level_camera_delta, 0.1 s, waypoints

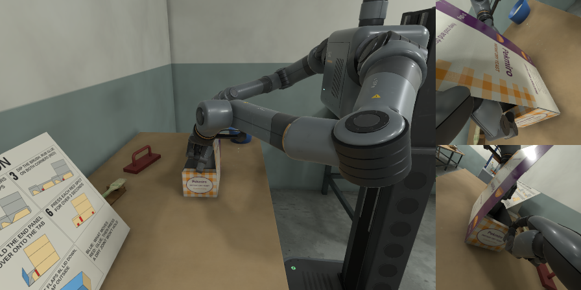R -54 374 938, -17 94 -30, -45 -35 -82, 0, tips 35 77 95, 30 114 119, 6 41 65, -13 37 59. L -66 352 705, -26 97 -5, 18 0 -98, 12, tips 17 -26 108, 26 -64 109, 6 -44 69, -13 -41 62. Base. Camera 440, 0 37 93, 100 1 0

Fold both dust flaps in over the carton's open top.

R501511504504500498500t500500500i498478507m500500501r500500500 L498504501500499501504t501504500i500500500m500500504r500501504 B500500500
